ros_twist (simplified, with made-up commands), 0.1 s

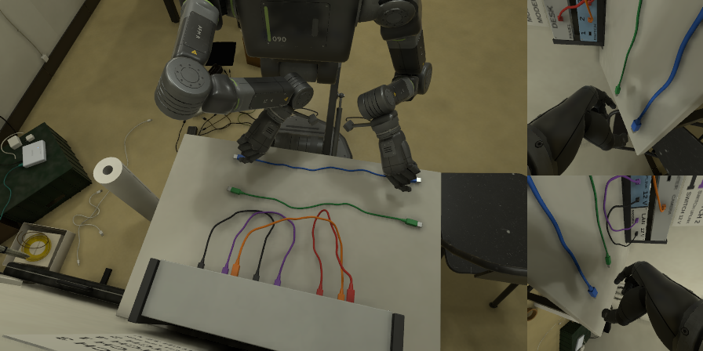R 307 -116 844, -2 -72 -69, 100 -3 0, 36, tips 15 11 125, 15 82 125, 6 43 74, -10 40 66, -22 39 60. L 333 335 831, 8 71 -70, -99 11 -1, 37, tips 15 -11 124, 15 -83 125, 6 -44 74, -10 -40 66, -21 -39 60. Camera 756 89 1653, -41 -15 -90, -17 98 -9

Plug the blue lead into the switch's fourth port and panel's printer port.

right_twist: {linear: {x: 0.013, y: -0.025, z: -0.117}, angular: {x: 0.00, y: 0.00, z: 0.00}}
right_gripper: {position: 0.033}
right_thumb: {thumb_x: 0.000, thumb_y: 0.029, thumb_z: 0.000}
right_index: {index_x: 0.000, index_y: -0.031, index_z: -0.004}
right_middle: {middle_x: 0.000, middle_y: 0.000, middle_z: 0.000}
right_ring: {ring_x: 0.000, ring_y: 0.000, ring_z: 0.000}
right_little: {little_x: 0.000, little_y: 0.000, little_z: 0.000}
left_twist: {linear: {x: -0.048, y: 0.035, z: -0.091}, angular: {x: -0.01, y: 0.01, z: 0.26}}
left_gripper: {position: 0.034}
left_thumb: {thumb_x: -0.001, thumb_y: -0.036, thumb_z: -0.001}
left_index: {index_x: 0.001, index_y: 0.044, index_z: -0.001}
left_middle: {middle_x: 0.000, middle_y: 0.000, middle_z: 0.000}
left_ring: {ring_x: 0.000, ring_y: 0.000, ring_z: 0.000}
left_little: {little_x: 0.000, little_y: 0.000, little_z: 0.000}
